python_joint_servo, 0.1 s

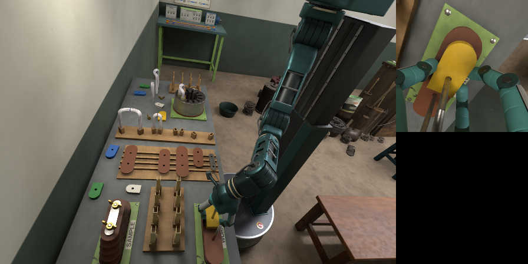R joints -54 33 63 -35 -77 -115, 430 375 65, -1 0 -100, -99 15 1, 38, tips 0 -46 153, 16 9 153, -16 9 153. Torso joints 761. Base. Camera 664 661 699, -26 -73 -64, -97 21 16
arm.servo_j([-0.940, 0.571, 1.092, -0.616, -1.348, -2.013])
arm.gripper.move(0.038)
arm.move_thumb(0.000, -0.046, 0.153)
arm.move_index(0.016, 0.009, 0.153)
arm.move_middle(-0.016, 0.009, 0.153)
torso.move(0.761)
base.move(0.000, 0.000, 0.000)

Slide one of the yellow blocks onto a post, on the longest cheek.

arm.servo_j([-0.940, 0.565, 1.071, -0.621, -1.318, -1.991])
arm.gripper.move(0.024)
arm.move_thumb(0.000, -0.035, 0.151)
arm.move_index(0.011, 0.006, 0.151)
arm.move_middle(-0.011, 0.007, 0.151)
